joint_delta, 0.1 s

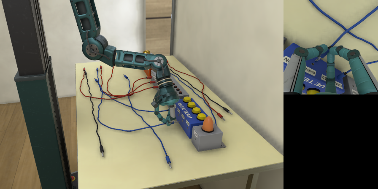R joints 20 3 82 -36 -65 -111, 389 -175 827, 2 0 -100, -21 98 0, 4, tips 0 -17 152, 5 3 150, -7 4 150. Torso joints 823. Base. Camera 90 -1057 1417, 19 87 -45, 98 -22 -1

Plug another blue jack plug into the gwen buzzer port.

R495514482495496502507t500522488i479488483m521488484 B500500500
